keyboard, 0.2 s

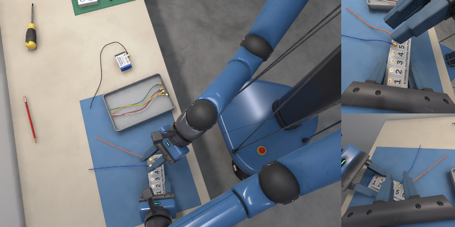R -71 764 87, -64 61 -46, -58 1 81, 25. L -50 818 35, -8 71 70, 99 0 11, 50. Camera 840, -1 96 30, 100 1 0

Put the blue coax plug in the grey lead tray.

R> a1 f20 s5 L> x10
